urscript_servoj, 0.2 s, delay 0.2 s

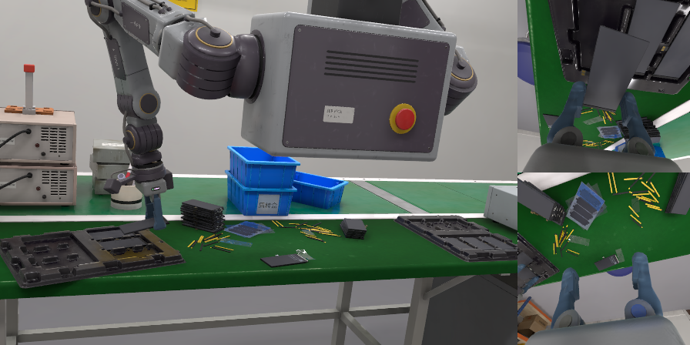R joints 137 0 44 104 35 -36 12, 364 -52 238, 0 0 -100, 0 -100 0, 72. L joints 122 31 5 123 10 1 75, 295 248 75, 3 -19 -98, 99 15 1, 46. Torso joints 491. Base. Camera -827 439 439, 92 -34 -21, -32 -94 10
servoj([2.3945, -0.0029, 0.7618, 1.8206, 0.6147, -0.6285, 0.2169]) # right
rq_move(0) # right
servoj([2.1360, 0.5444, 0.0951, 2.1493, 0.1774, 0.0190, 1.3149]) # left
rq_move(92) # left
set_torso([0.491])
set_base([0.000, 0.000, 0.0000])

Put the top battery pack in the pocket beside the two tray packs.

servoj([2.3944, -0.0050, 0.7617, 1.8190, 0.6156, -0.6299, 0.2170]) # right
servoj([2.1411, 0.6732, -0.0070, 2.2056, 0.1315, 0.1052, 1.2907]) # left
rq_move(120) # left
set_base([0.000, 0.000, -0.0001])
